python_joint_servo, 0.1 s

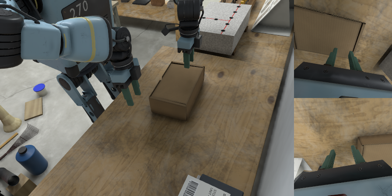R joints 112 38 -126 125 71 -68 82, 367 -196 141, 16 -11 -98, -13 98 -13, 50. L joints 99 17 -109 86 91 -71 71, 469 59 135, 0 0 -100, -3 100 0, 36. Torso joints 510. Base. Camera 726 -612 658, -42 58 -70, 87 47 -14
right.servo_j([1.951, 0.668, -2.194, 2.187, 1.238, -1.179, 1.437])
right.gripper.move(0.050)
left.servo_j([1.736, 0.292, -1.907, 1.508, 1.594, -1.232, 1.245])
left.gripper.move(0.036)
torso.move(0.510)
base.move(0.000, 0.000, 0.000)

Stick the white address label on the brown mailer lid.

right.servo_j([1.926, 0.678, -2.198, 2.191, 1.093, -1.286, 1.274])
right.gripper.move(0.047)
left.servo_j([1.751, 0.281, -1.877, 1.380, 1.655, -1.276, 1.129])
